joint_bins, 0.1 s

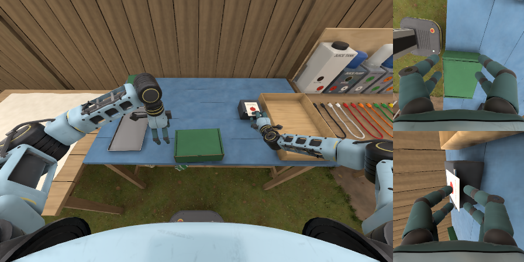R joints 68 55 -114 84 -36 -39 -46, 634 -342 880, 94 -1 -34, -34 0 -94, 18, tips 19 -18 131, 19 17 131, -19 17 131, -19 -18 131. L joints 65 41 -67 109 74 -101 -110, 440 139 991, 0 0 -100, 99 12 0, 68, tips 19 42 131, 19 -42 131, -19 -42 131, -19 42 131. Torso joints 756. Base. Head 0 54. Camera 127 -1 1445, 58 0 -81, 0 -100 0

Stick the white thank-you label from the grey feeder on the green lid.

128 128 128 128 128 128 128 44 128 128 128 128 128 128 128 128 128 128 128 128 128 128 128 128 128 128 128 156 128 128 128 128 128 128 128 128 128 128 128 128 128 128 128 128 128 128
